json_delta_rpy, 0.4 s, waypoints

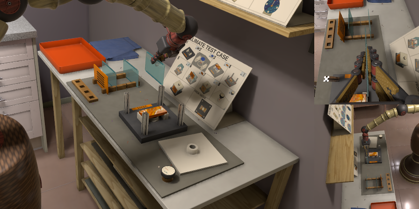R 764 316 235, -2 68 -74, 100 3 -1, 2. Camera 86 -856 836, 44 73 -52, 88 -48 7

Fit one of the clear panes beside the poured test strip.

{"arm": {"position": {"x": 19.4, "y": -90.1, "z": 0.0}, "rotation": {"roll": -0.5, "pitch": -0.1, "yaw": 2.2}, "grip": 0.00}}
